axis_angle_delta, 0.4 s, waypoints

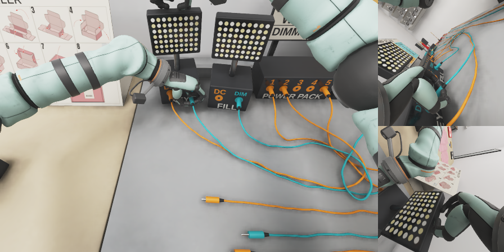R 708 33 1041, 57 -7 -82, 13 99 0, 8, tips 15 25 90, 15 54 91, 5 37 62. L 604 -12 840, 5 -26 -97, -7 96 -26, 0, tips 17 -30 89, 16 -48 91, 6 -38 52. Base. Head 0 34. Camera 245 0 1204, 61 0 -79, 0 -100 0

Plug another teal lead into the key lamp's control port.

right position: -0.1 0.0 -0.8; rotation: -0.23 0.96 0.15 0.1; gripper: 0.8; thumb: 0.0 0.0 0.0; index: 0.0 0.0 0.0; middle: 0.0 0.0 0.0
left position: 0.8 0.3 -0.4; rotation: -0.06 0.08 -0.99 0.5; gripper: 0.0; thumb: 0.2 -1.9 -1.1; index: 0.4 1.8 -1.4; middle: 0.0 0.0 0.0
base: 0.0 0.0 0.0
head: -0.2 -0.2
